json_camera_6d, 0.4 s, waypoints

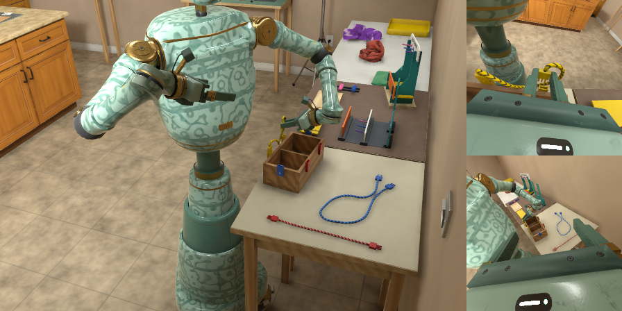R -43 -174 1215, 73 -2 68, 63 40 -67, 110. L 213 -129 1866, -77 14 62, 51 -44 73, 24. Base. Camera 1068, -3 -85 -53
{"right": {"position": [-0.043, -0.174, 1.215], "rotation": [0.260, -0.917, -0.302, 0.627, 0.398, -0.670], "gripper": 0.110}, "left": {"position": [0.213, -0.129, 1.866], "rotation": [-0.380, -0.885, -0.270, 0.513, -0.445, 0.734], "gripper": 0.024}, "base": [0.000, 0.000, 0.000]}

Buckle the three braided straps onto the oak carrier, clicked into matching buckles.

{"right": {"position": [-0.044, -0.174, 1.215], "rotation": [0.260, -0.917, -0.302, 0.627, 0.398, -0.669], "gripper": 0.110}, "left": {"position": [0.215, -0.125, 1.871], "rotation": [-0.383, -0.872, -0.303, 0.482, -0.469, 0.740], "gripper": 0.000}, "base": [0.000, 0.000, 0.000]}
